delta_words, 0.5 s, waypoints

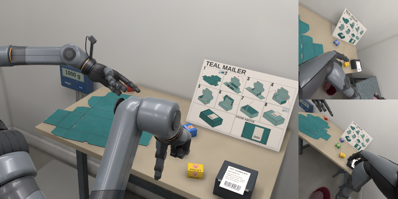R 77 535 657, 0 100 0, 50 0 87, 71, tips 17 -13 122, 29 105 124, 6 44 75, -13 40 67. L -59 488 970, 61 20 -77, -59 -54 -61, 71, tips 17 13 122, 29 -105 124, 6 -44 75, -13 -40 67. Base. Camera 801, 2 48 88, 100 -5 0

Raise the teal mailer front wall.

R down 1t500500500i500500500m500500500r500500500 L left 17 up 116 away 140 tipnear 90 ccw 26 tipright 22t500500500i500500500m500500500r500501500 B500500500
